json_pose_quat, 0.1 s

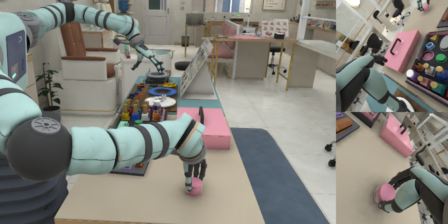R 540 -258 31, 1 0 -100, 64 77 0, 37, tips 12 13 104, 18 63 105, 3 62 105. L 499 301 191, 0 0 -100, -77 64 0, 81, tips 13 27 93, 18 -106 93, 3 -107 94. Base. Camera 331 -881 466, 20 91 -35, 98 -21 2
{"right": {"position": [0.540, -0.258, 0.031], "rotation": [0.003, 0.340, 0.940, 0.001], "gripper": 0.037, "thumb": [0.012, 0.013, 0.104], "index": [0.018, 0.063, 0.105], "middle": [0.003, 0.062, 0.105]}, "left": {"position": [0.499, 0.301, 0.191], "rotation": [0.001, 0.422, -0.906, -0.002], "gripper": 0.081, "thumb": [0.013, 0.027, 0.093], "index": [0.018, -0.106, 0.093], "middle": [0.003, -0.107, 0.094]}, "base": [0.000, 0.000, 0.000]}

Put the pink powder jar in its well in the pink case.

{"right": {"position": [0.540, -0.257, 0.038], "rotation": [0.002, 0.340, 0.940, 0.000], "gripper": 0.023, "thumb": [0.014, 0.027, 0.102], "index": [0.018, 0.054, 0.104], "middle": [0.003, 0.057, 0.104]}, "left": {"middle": [0.004, -0.107, 0.094]}}
